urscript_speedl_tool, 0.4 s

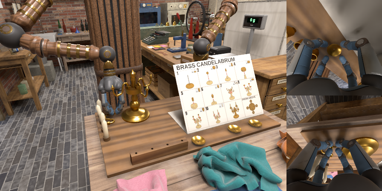R -168 477 810, 6 97 -25, 84 -18 -51, 18, tips 0 -19 179, 19 0 179, 0 19 179, -22 0 179. L 282 477 925, 0 100 0, 44 0 -90, 64, tips 0 41 179, 42 0 179, 0 -42 179, -41 0 179. Base. Camera 515, -2 44 90, 100 4 0

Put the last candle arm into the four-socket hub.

speedl(in_tool([0.053, -0.020, -0.013, 0.13, 0.20, -0.24]), a=5) # right
rq_move(231) # right
set_thumb([0.000, 0.000, 0.000]) # right
set_index([0.000, 0.000, 0.000]) # right
set_middle([0.000, 0.000, 0.000]) # right
set_ring([0.005, 0.000, 0.000]) # right
speedl(in_tool([0.000, 0.000, 0.000, 0.00, 0.00, 0.00]), a=5) # left
rq_move(172) # left
set_thumb([0.000, 0.000, 0.000]) # left
set_index([0.000, 0.000, 0.000]) # left
set_middle([0.000, 0.000, 0.000]) # left
set_ring([0.000, 0.000, 0.000]) # left
set_base([0.000, 0.000, 0.000])
